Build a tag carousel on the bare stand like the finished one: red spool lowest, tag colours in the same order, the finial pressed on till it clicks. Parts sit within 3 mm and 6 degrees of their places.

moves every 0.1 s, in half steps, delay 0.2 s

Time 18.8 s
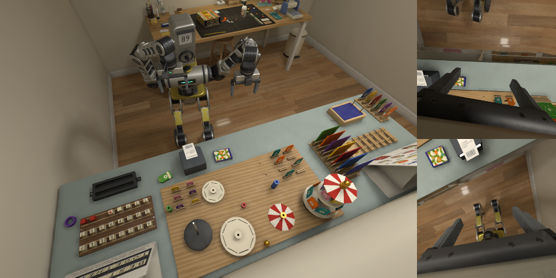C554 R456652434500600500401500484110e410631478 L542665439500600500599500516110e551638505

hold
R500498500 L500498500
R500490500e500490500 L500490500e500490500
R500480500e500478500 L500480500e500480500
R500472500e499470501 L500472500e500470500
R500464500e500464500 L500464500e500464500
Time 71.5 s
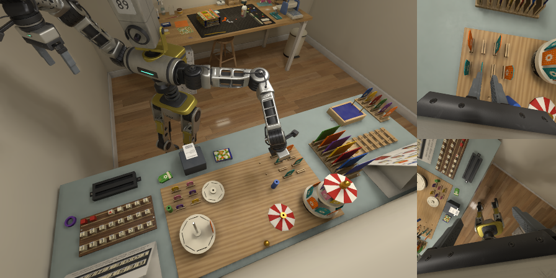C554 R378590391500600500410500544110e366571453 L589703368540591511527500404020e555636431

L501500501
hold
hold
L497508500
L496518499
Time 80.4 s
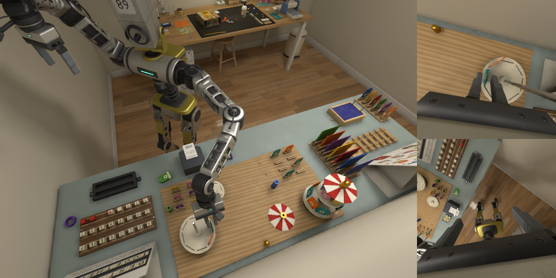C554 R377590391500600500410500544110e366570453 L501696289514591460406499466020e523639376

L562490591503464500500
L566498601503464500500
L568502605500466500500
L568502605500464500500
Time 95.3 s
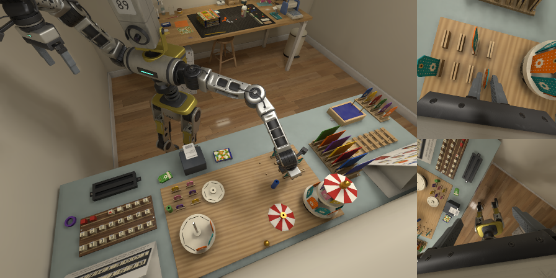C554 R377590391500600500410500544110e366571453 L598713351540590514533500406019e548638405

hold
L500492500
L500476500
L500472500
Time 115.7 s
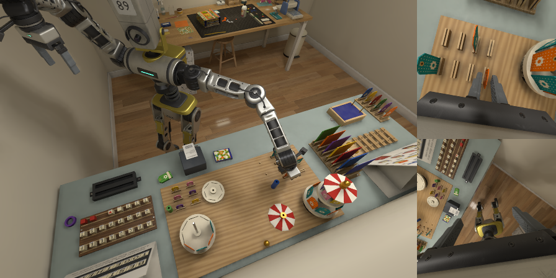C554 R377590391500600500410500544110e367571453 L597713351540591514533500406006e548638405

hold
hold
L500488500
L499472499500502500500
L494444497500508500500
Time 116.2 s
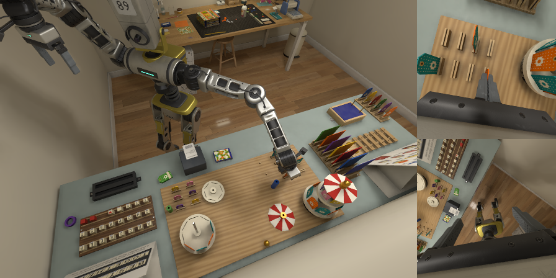C554 R377590391500600500410500544110e367571453 L597712351540591514533500406001e548638405

L483426497501514499500
Re500498500 L452438489500518497500e515498537
L419464480500520497500
L395486473501522496500
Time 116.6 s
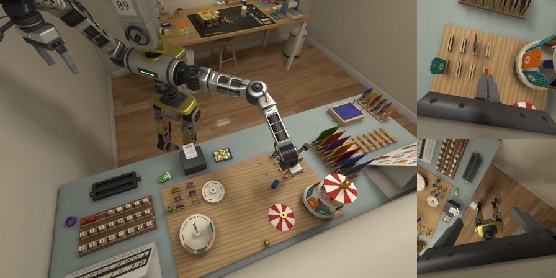C554 R377590391500600500410500544110e367571453 L594700350541590511526500404001e551636413

L382496472503522497500
L381500468501522499500
L382502461501522499500
L385502452501522499500
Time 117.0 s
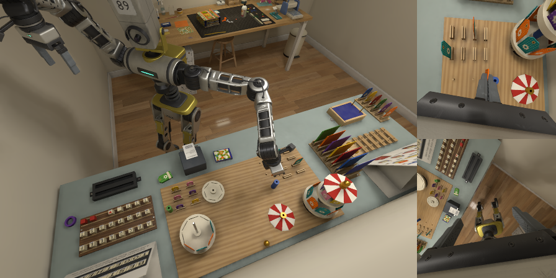C554 R377590391500600500410500544110e367571453 L571696344545589505510500401001e551636412

L385502446500522497500
L387502444500520497500
L390500441499522499500
L393500438500522500500e452504429
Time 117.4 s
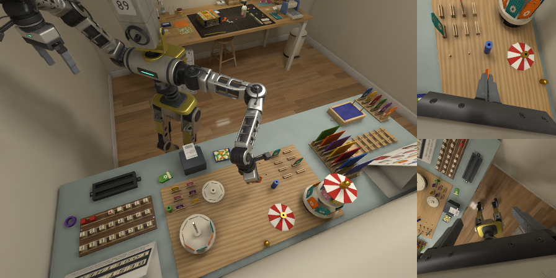C554 R377590391500600500410500544110e367571453 L546697334547588497493500400001e545637400

L394500434501522499500e442498424
L396500429500522497500
L396500429497522497500
L397500431497522497500
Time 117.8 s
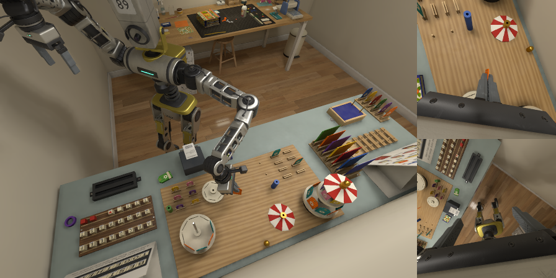C554 R378590391500600500410500544110e367570453 L525697321547588490479500402001e536638388

L399500432499522499500
L409504439499520499500
L424508449499516499500
L456510468499510499500
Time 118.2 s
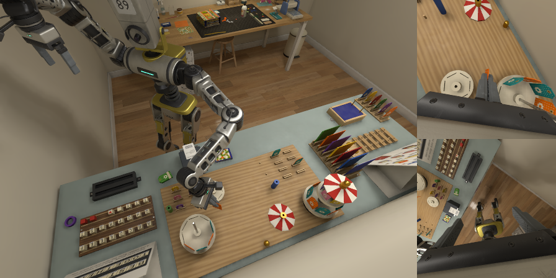C554 R377590391500600500410500544110e367570453 L500697304546587481462500408001e515640371

L481510488
L497506497
hold
L500500500500502500500
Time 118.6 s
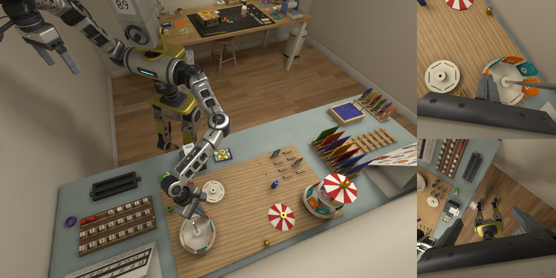C554 R377590391500600500410500544110e367570453 L491699299546586478456500410001e508641368

L500500500
hold
hold
L500504500
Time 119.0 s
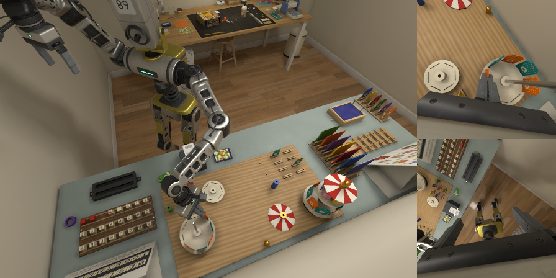C554 R377590391500600500410500544110e367570453 L491699298546586477455500411001e508641368

L500508500
L500508497
hold
L497500497
hold
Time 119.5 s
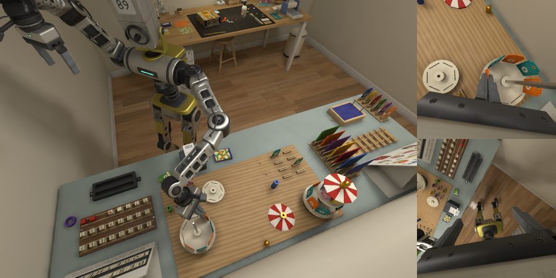C554 R377590391500600500410500544110e367570453 L491700298546586477455500410001e508641368

L497502500499502501500
L497504503501502504500
L501504501506500511500
L506504497509498517500
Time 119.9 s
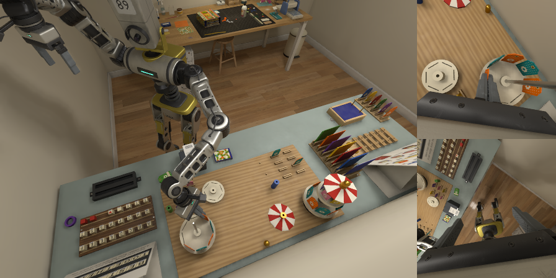C554 R377590391500600500410500544110e367570453 L491700298545586477455500411001e508641368

L506506497506500511500
L503508500
hold
L500502500
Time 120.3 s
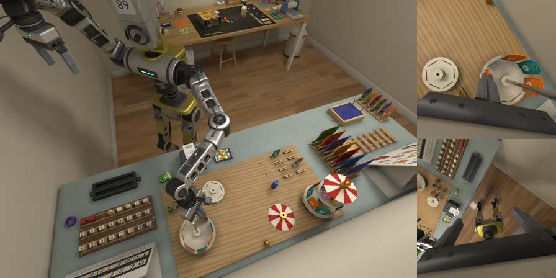C554 R378590391500600500410500544110e367570453 L492701298538591481455500411001e509642369

hold
hold
hold
L501504499
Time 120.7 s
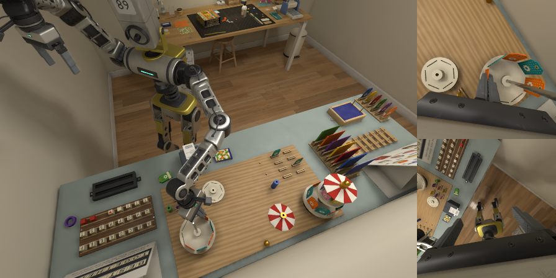C554 R377590391500600500410500544110e367570453 L492702298538591481455500411001e509642369

L504508499500502500500
L508508494500514500500
L514502491500528500500
L521500484500548500500
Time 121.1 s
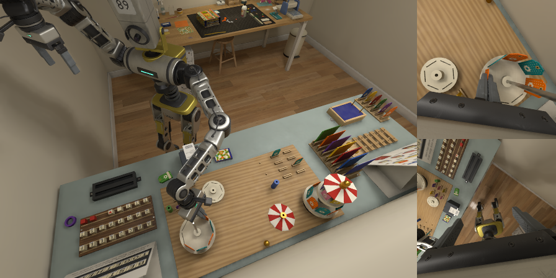C554 R377590391500600500410500544110e367570453 L492703298538591481454500411001e509642369

L525500477500564500500
L525500471500570500500e540490519
L519500469500568500500
L512498473500554500500
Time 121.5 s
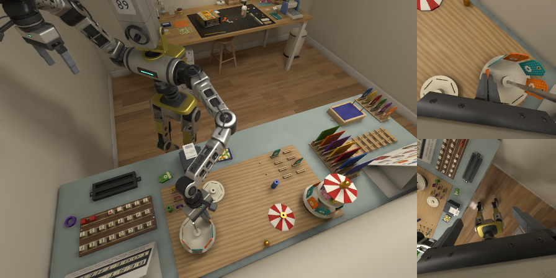C554 R377590391500600500410500544110e367570453 L497703293527591468423500436001e518641373

L508498480500538500500
L504500490500520500500
hold
hold
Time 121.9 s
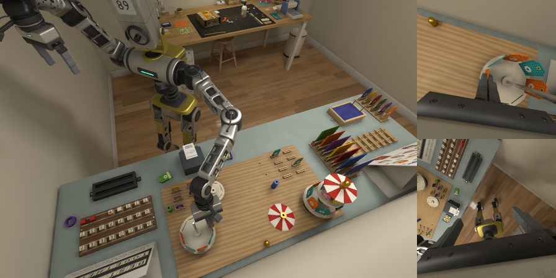C554 R377590391500600500410500544110e367571453 L499703288514591461406500466001e521641375

hold
hold
L500500500500500500519
hold
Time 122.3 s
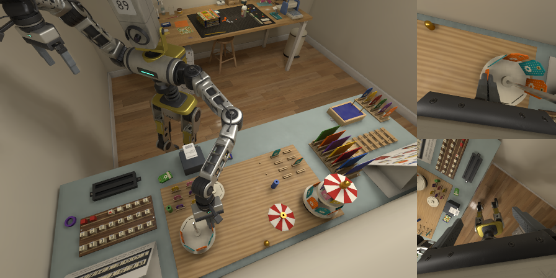C554 R377590391500600500410500544110e367571453 L499703288513591460405500469001e521641375

hold
hold
L500492500
L500480500
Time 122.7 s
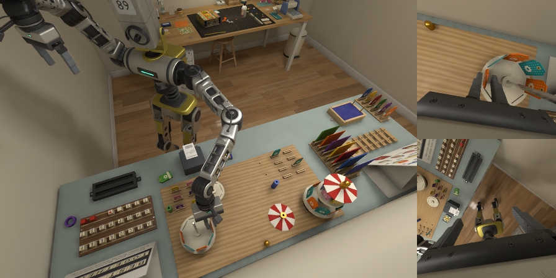C554 R377590391500600500410500544110e367571453 L499703288513591460405500469020e521641375

L501456501
L502430507
L509426528500498500500
L522448563500496500500
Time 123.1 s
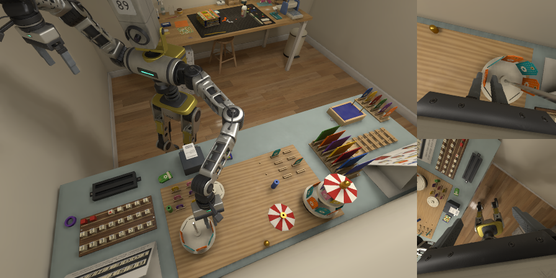C554 R377590391500600500410500544110e367571453 L500694289513591460405500469020e523638376

L532472593500492500500
L537490611500490500500
L537498620501490501500
L538502624501490501500
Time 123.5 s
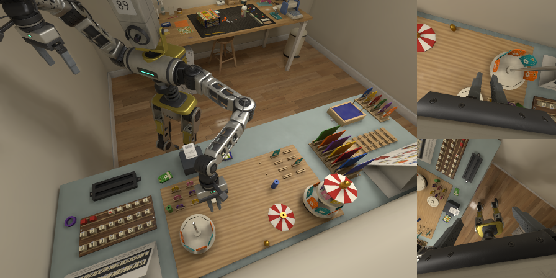C554 R378590391500600500410500544110e367571453 L505686304515590460406500465020e533636385

L543502622501488501500
L544504621503488500500
Re500498500 L554504611503480500500e538502601
L572502598501464501500e528506597
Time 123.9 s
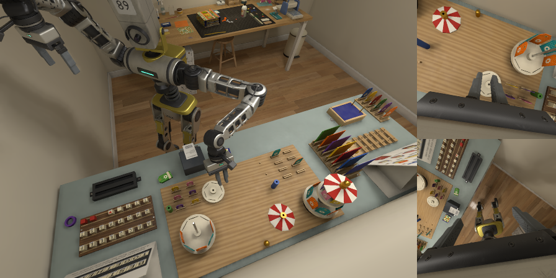C554 R377590391500600500410500544110e367571453 L514686330518590461409499458020e548636405

L590502585501452501500e518504590
L604502576503444500500e512500582
L610502571501438499500e505498575
L610502571501438499500e502500569
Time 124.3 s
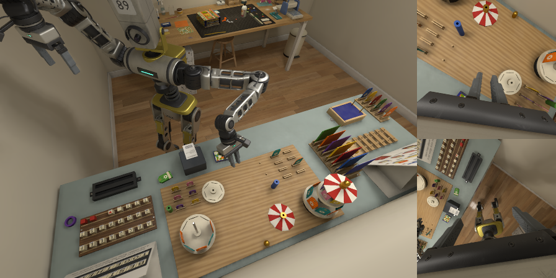C554 R377590391500600500410500544110e367571453 L530686351528591468425499434020e554637427

L608504569503438500500e499502561
L608508566500438500500e496500552
L607524559500438500500e496502541
L604544551501438499500e497504517
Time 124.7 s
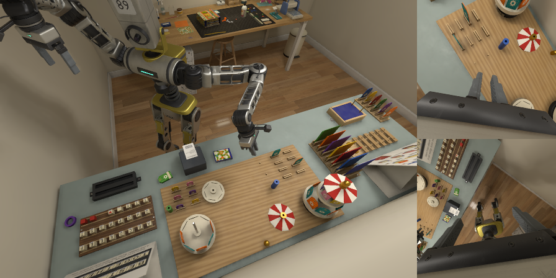C554 R377590391500600500410500544110e367570453 L554687366539591484464500407020e555637442

L601560542501440499500e500506500
L598566537500440500500e501510484
L584558531500448500500e501512482
L560542522500464497500e501510482
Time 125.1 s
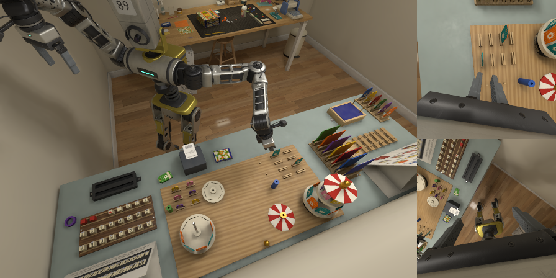C554 R377590391500600500410500544110e367571453 L580699378541591506515500401020e554638446

L533524512500480497500
L513510504500492500500
hold
hold
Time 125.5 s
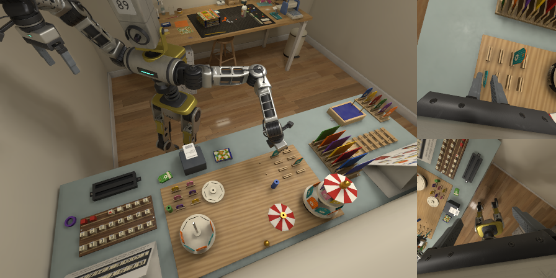C554 R377590391500600500410500544110e367570453 L589705382540591514534500406020e555640443

hold
hold
L497508497
L496516496
L496526496
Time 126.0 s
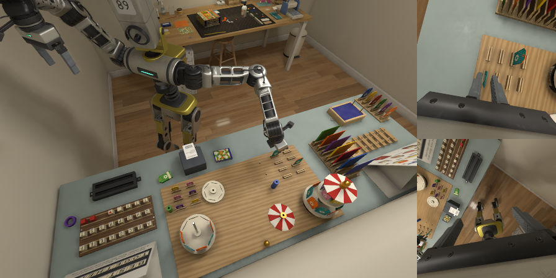C554 R377590391500600500410500544110e367570453 L588706382540591514533500406020e555640443

L496532499
L497526500
L500516500
hold
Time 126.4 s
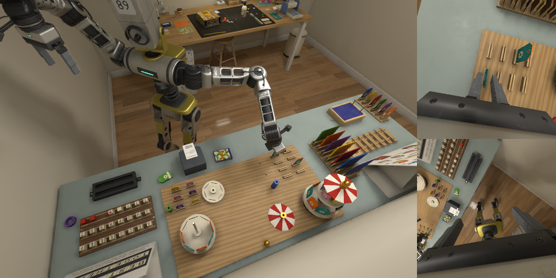C554 R377590391500600500410500544110e367570453 L587712381540591514533500406020e555640441

hold
L499500499500500500480
hold
hold
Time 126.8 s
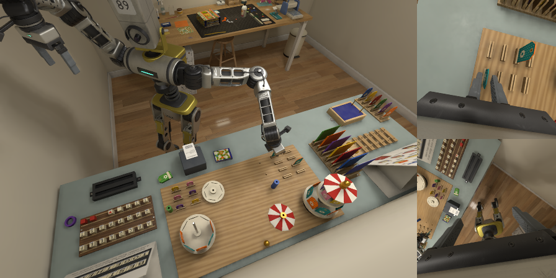C554 R377590391500600500410500544110e367570453 L588713381540591514533500406020e555641441

hold
L500498500
L500484500
L500470500
L501478501
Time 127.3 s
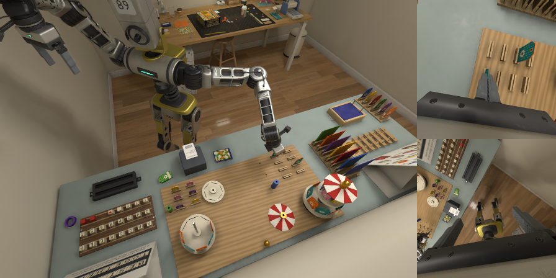C554 R377590391500600500410500544110e367570453 L587712381540591514533500406001e555640441

L501492501
L500500500
Le499510504
hold
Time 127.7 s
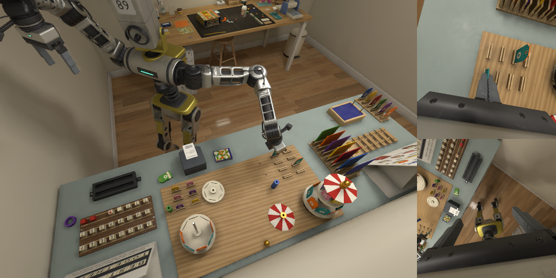C554 R377590391500600500410500544110e367570453 L588708381540591514533500406001e555639442

hold
L490492493500502500500
L473482482500506500500
L446470467500512497500
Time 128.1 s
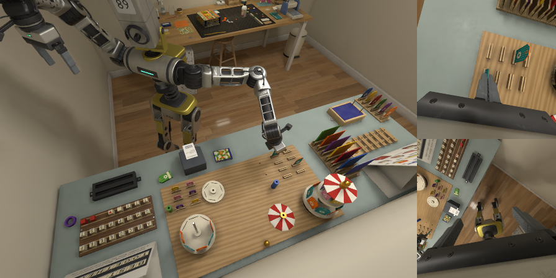C554 R377590391500600500410500544110e367570453 L587708381540591514533500406001e555641442

L423462453501518496500
L410460443501520499500
L407464438501520499500e499500449
L407476435500522497500e495504434
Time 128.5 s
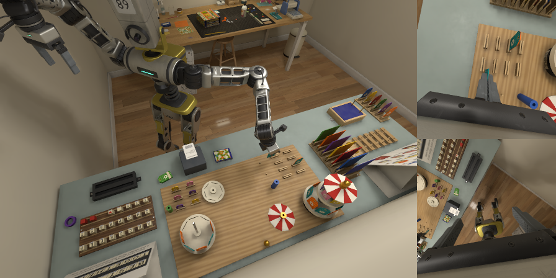C554 R377590391500600500410500544110e367570453 L576702374542590511525500403001e555639439

L404488432500522497500e490500424
L403496431501520499500e485496415
L403500431501520499500
L404502429500522497500
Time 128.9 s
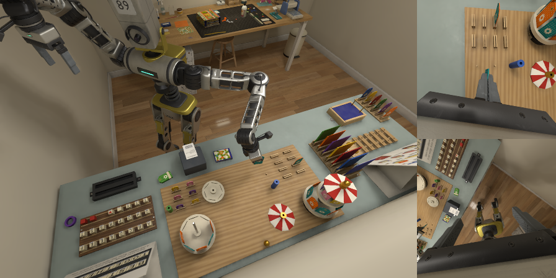C554 R378590391500600500410500544110e367571453 L556697360545589504509500400001e554639426

L404502429500522497500
L406500428499520499500
L410500423499520499500
L414500416499522499500
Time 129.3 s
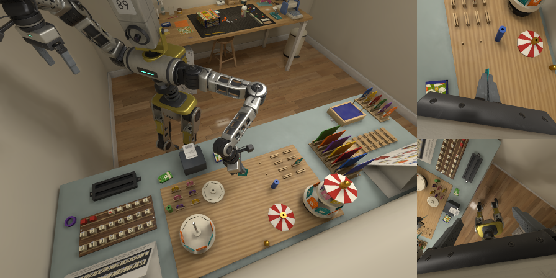C554 R377590391500600500410500544110e367570453 L534697344547588497493500400001e548637405

L417500413499522499500
L420500411500522497500e428494425
Re500500500 L421500409500522497500e421492429
L421498409497522497500e417494436
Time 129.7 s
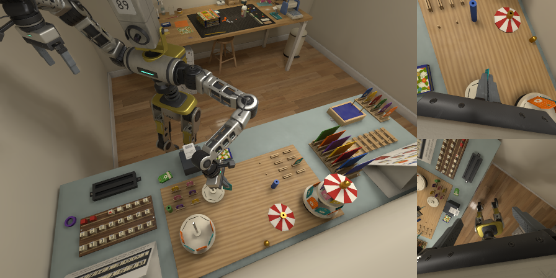C554 R377590391500600500410500544110e367570453 L513697324547587488475500403001e531636382

L424498412497522497500
L434504425499518499500
L450508443497514500500
L474508466497508500500
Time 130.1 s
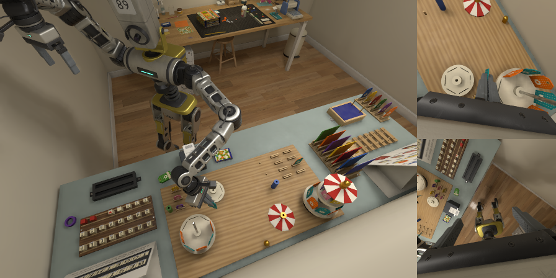C554 R377590391500600500410500544110e367570453 L498697307547586481462501408001e517636372

L493510487
hold
hold
hold
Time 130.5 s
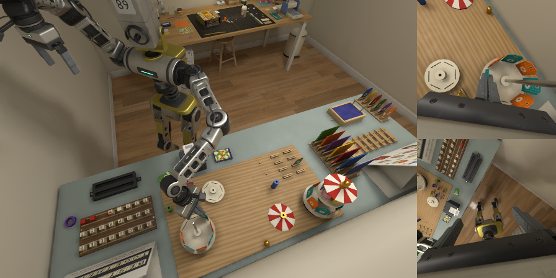C554 R377590391500600500410500544110e367570453 L491699298546586478456500410001e507637368

L501504499
L504510499
L503510497
L500504497
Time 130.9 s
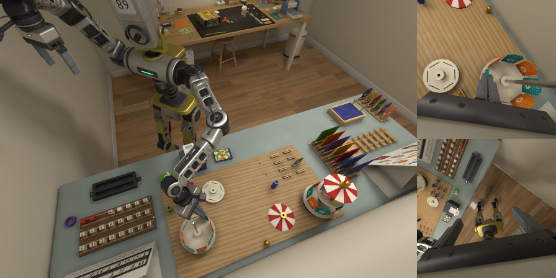C554 R377590391500600500410500544110e367570453 L491700298546586477456500410001e507638368

hold
L499500499
L497502500
L496504501501500504500
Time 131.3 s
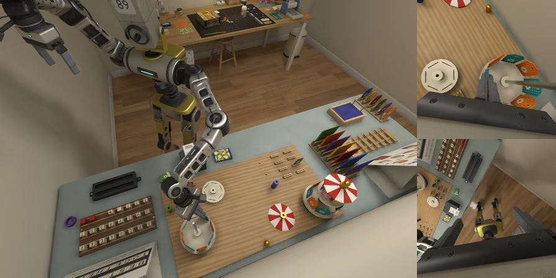C554 R377590391500600500410500544110e367570453 L491701298546586477456500410001e507638368

L500504500506502511500
L507504498509500517500
L506506497504500513500
L504508499501500504500
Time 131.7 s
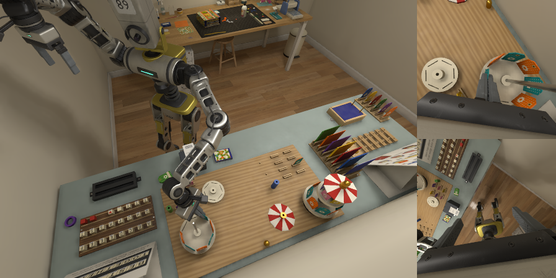C554 R377590391500600500410500544110e367570453 L491701298541589480456500410001e507638368

hold
hold
hold
hold
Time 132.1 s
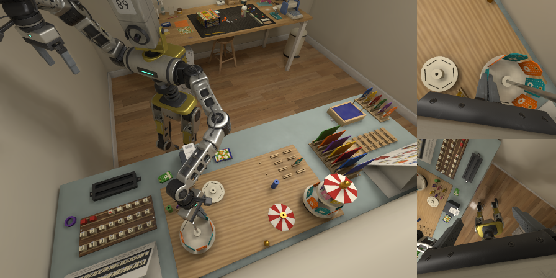C554 R377590391500600500410500544110e367570453 L492702298538591481456500410001e508639368

L500500500
L501504499
L504508499500502500500
L507508496500514500500
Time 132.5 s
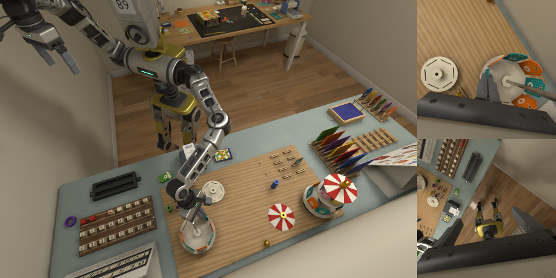C554 R377590391500600500410500544110e367570453 L492703297538591481456500410001e508639368

L514504491500530500500
L521500484500548500500
L527500476500564500500
L526500470500572500500
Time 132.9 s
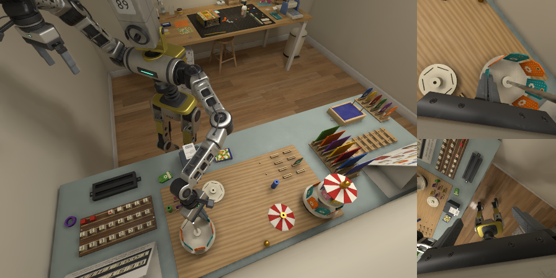C554 R377590391500600500410500544110e367570453 L495704295533591474437500422001e513639370

L521500470500570500500
L514500474500556500500
L508500480499538499500
L504500490499520499500
